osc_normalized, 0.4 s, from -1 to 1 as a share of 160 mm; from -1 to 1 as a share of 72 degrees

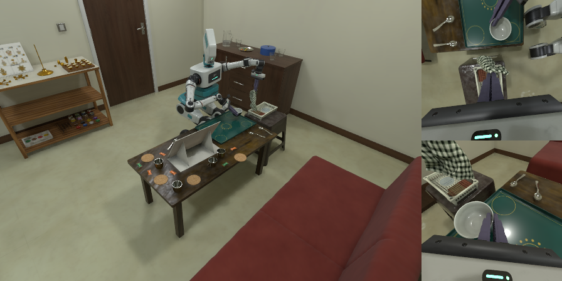R 485 -89 81, 63 41 -66, 42 -90 -16, 7. L 548 122 278, -2 -8 -100, -99 11 1, 2. Base. Camera 1454 -1897 1245, -46 66 -59, 81 59 2

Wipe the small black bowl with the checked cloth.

[0.000, 0.000, 0.000, 0.000, 0.000, 0.000, 1.00, 0.247, 0.475, -0.080, 0.048, -0.009, -0.042, 1.00, 0.000, 0.000, 0.000]
